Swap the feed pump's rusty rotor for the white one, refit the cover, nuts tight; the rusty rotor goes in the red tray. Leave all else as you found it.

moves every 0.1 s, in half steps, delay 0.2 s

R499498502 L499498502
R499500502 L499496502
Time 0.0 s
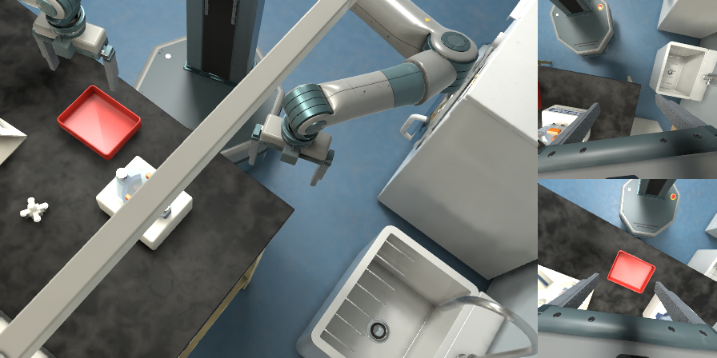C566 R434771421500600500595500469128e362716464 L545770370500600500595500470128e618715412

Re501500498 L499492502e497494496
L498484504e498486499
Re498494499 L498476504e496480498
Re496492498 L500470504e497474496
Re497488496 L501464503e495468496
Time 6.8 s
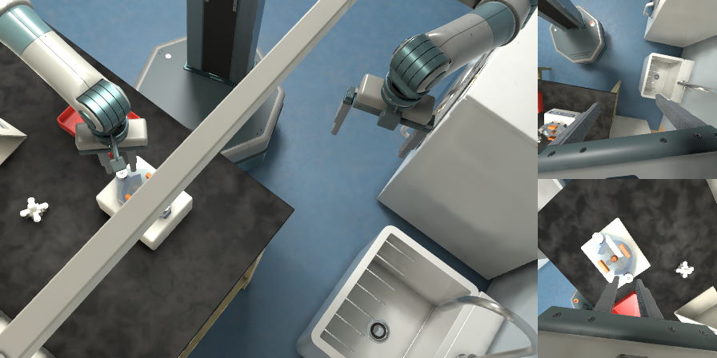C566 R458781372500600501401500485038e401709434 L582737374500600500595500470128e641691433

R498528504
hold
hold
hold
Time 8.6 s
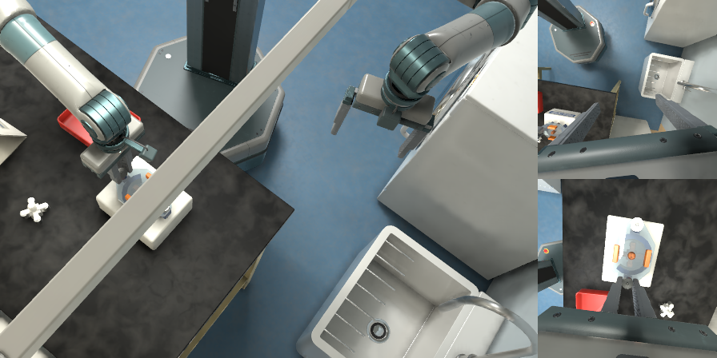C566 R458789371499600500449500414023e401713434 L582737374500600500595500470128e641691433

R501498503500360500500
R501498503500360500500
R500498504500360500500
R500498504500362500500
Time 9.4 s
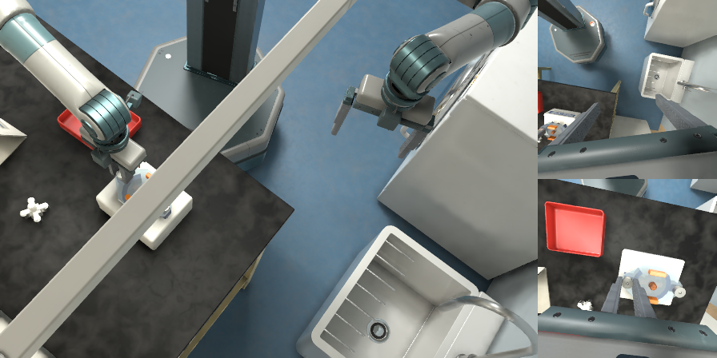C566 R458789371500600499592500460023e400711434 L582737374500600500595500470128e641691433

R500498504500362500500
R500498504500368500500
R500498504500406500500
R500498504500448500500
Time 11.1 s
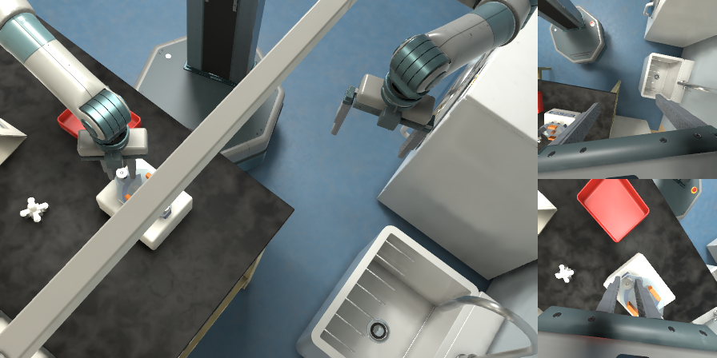C566 R458789371500600500600500499033e401712434 L582737374500600500595500470128e641691433

R498498504500644500500e505498498
R498498504500644500500
R498498504500644500500
R498498504500644500500
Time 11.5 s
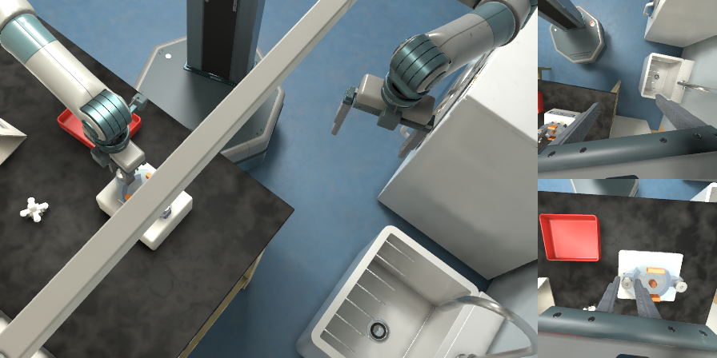C566 R458789371500600500559500419033e401712434 L582737374500600500595500470128e641691433

R498498504498644499500
R499498502498642499500
R499498502498642499500
R499498502500644500500
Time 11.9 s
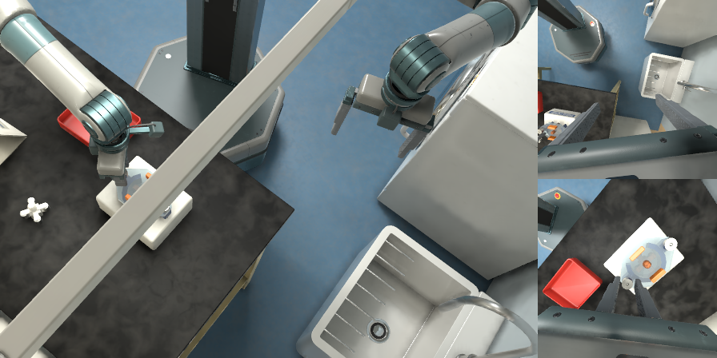C566 R458789371500600500480500402033e401712434 L582737374500600500595500470128e641691433

R498498504500644500500
R498498504500644500500
R498496504500644500500
R499496502500644500500
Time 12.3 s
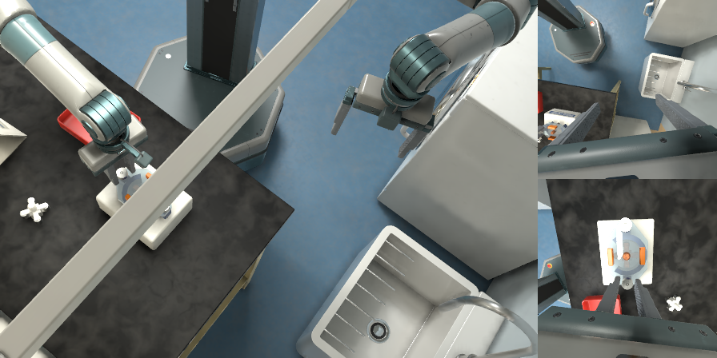C566 R458789371500600500420500440033e401713434 L582737374500600500595500470128e641691433

R499496502500644500500
R499498502500642500500
R500498504500642500500
R498500504500644500500
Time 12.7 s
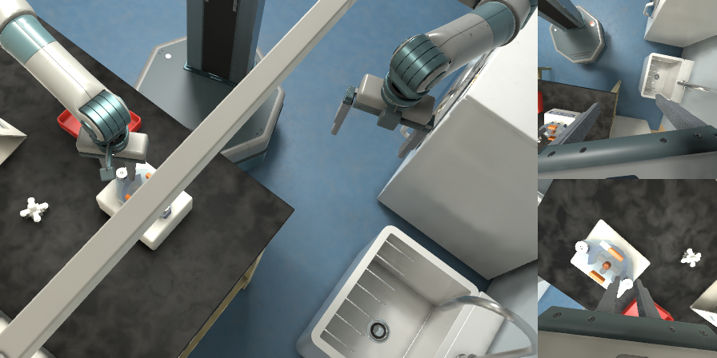C566 R458789371500600501404500529033e401714434 L582737374500600500595500470128e641691433

R498498504500644500500
R498498504500644500500
R498498504500644500500
R499498502500644500500
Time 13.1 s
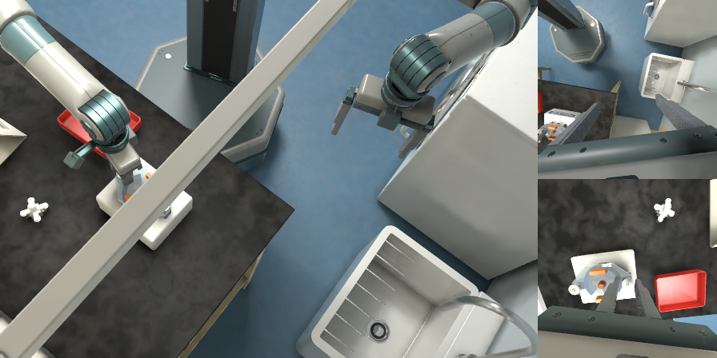C566 R458789371501600500447500585033e401714435 L582737374500600500595500470128e641691433

R499498502500636500500e505500498
R499498502500598500500
R498498504500546500481
R498498504500474500500
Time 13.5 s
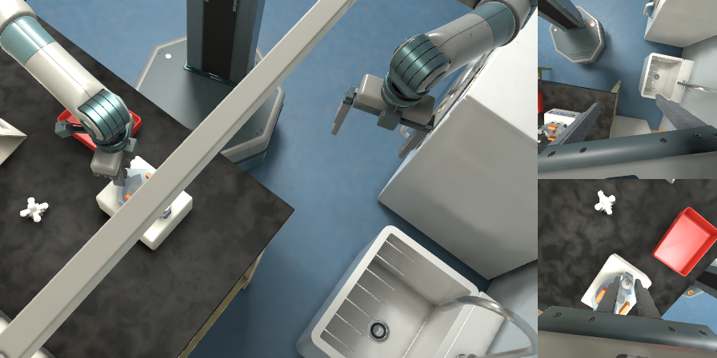C566 R458789371501600500535500594033e400715435 L582737374500600500595500470128e641691433

R498498504500414500500
R498498504500376500500
R498498504500360500500
R498498504500356500500
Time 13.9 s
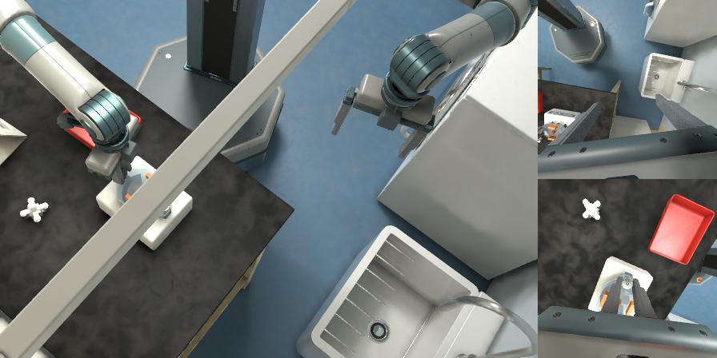C566 R458789371501600500529500596023e400715435 L582737374500600500595500470128e641691433

R498498504500356500500
R499498502500356500500
R499498502500356500500
R499498502500356500500
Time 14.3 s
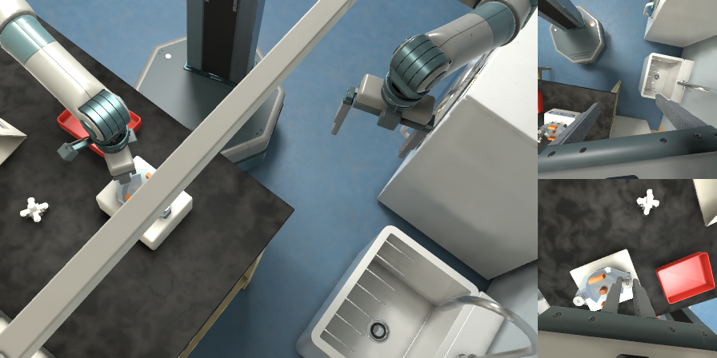C566 R458789371500600500442500581023e401714434 L582737374500600500595500470128e641691433

R499498502500356500500
R499498502500356500500
R499498502500356500500
R499498502500356500500
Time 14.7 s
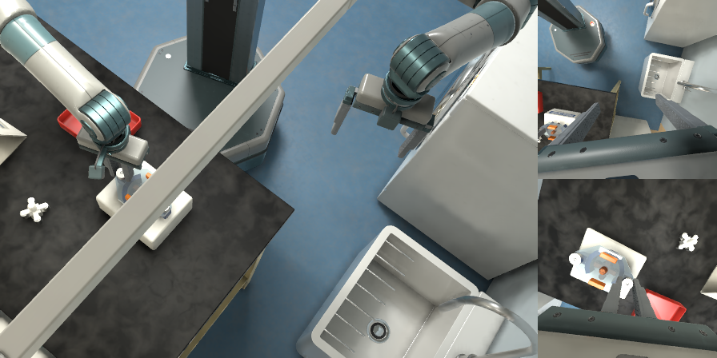C566 R458789371500600501401500512023e401713434 L582737374500600499595500470128e641691433

R499498502498356499500
R499496502498356499500
R499496502500356500500
R499496502500356500500
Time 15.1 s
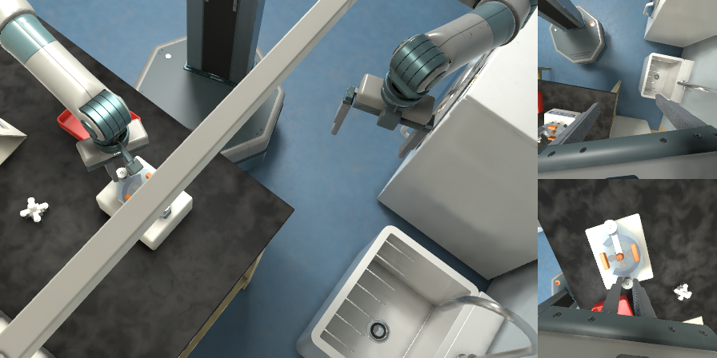C566 R458789371500600501418500443023e401713434 L582737374500600500595500470128e641691433

R501496503500356500500
R501496503500356500500
R501496503500356500500
R501496503500356500500
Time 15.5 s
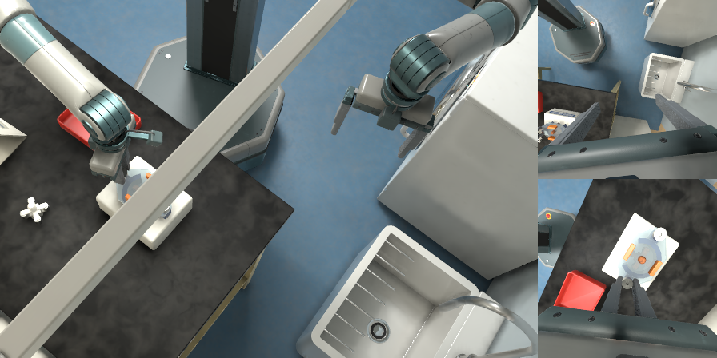C566 R458789371499600500497500400023e401712434 L582737374500600500595500470128e641691433

R501496503500356500500
R501496503500356500500
R501496503500356500500
R501496503500356500500
